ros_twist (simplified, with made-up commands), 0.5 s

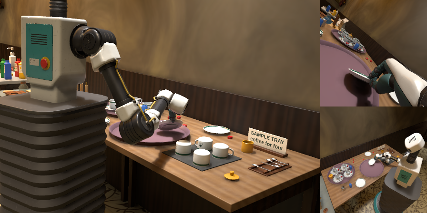R 485 -251 895, 43 25 -87, 75 43 50, 0, tips 13 41 123, 25 49 125, 7 53 126, -10 43 56, -22 42 51. Base. Camera -963 -1019 1320, 84 49 -22, 51 -86 5

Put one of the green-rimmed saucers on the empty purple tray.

twist: {linear: {x: -0.041, y: -0.023, z: -0.095}, angular: {x: 0.00, y: 0.00, z: 0.00}}
gripper: {position: 0.000}
thumb: {thumb_x: 0.002, thumb_y: 0.001, thumb_z: 0.000}
index: {index_x: 0.000, index_y: 0.000, index_z: 0.000}
middle: {middle_x: 0.000, middle_y: 0.000, middle_z: 0.000}
ring: {ring_x: 0.000, ring_y: 0.000, ring_z: 0.000}
little: {little_x: 0.000, little_y: 0.000, little_z: 0.000}
cmd_vel: {linear: {x: 0.000, y: 0.000}, angular: {z: 0.000}}
